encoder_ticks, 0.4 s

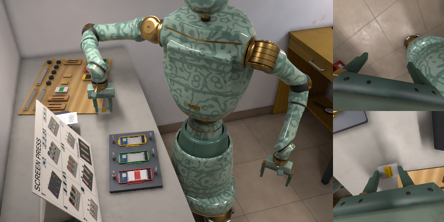R joints 47 78 -48 131 109 -107 48, 362 -345 857, -1 0 -100, 58 -82 0, 51. L joints -41 27 6 98 43 -55 13, 83 407 528, 1 0 -100, 0 -100 0, 110. Torso joints 265. Base. Camera 1240 459 1744, -69 -38 -61, -48 87 0
2581,2936,1498,3533,3289,836,2590,51,1580,2354,2112,3160,2540,1421,2191,110,265,0,0,2048

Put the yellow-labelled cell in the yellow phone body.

2752,2660,1355,3478,3333,643,2854,49,1580,2354,2112,3159,2540,1422,2191,110,265,0,0,2048
